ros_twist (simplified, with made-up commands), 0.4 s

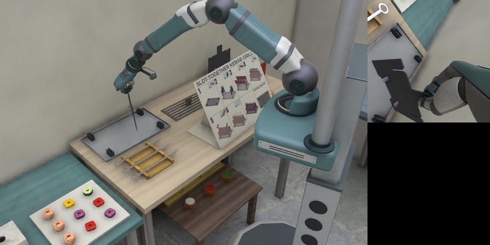R 745 45 215, 26 -50 -83, 60 76 -27, 0, tips 17 39 124, 19 53 126, 3 50 125. Base. Camera -146 1130 1042, 40 -70 -59, -88 -48 -2

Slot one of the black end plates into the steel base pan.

twist: {linear: {x: 0.080, y: 0.253, z: -0.021}, angular: {x: -0.10, y: 0.06, z: 0.48}}
gripper: {position: 0.000}
thumb: {thumb_x: -0.003, thumb_y: 0.000, thumb_z: 0.000}
index: {index_x: 0.000, index_y: 0.000, index_z: 0.000}
middle: {middle_x: 0.000, middle_y: 0.000, middle_z: 0.000}
cmd_vel: {linear: {x: 0.000, y: 0.000}, angular: {z: 0.000}}
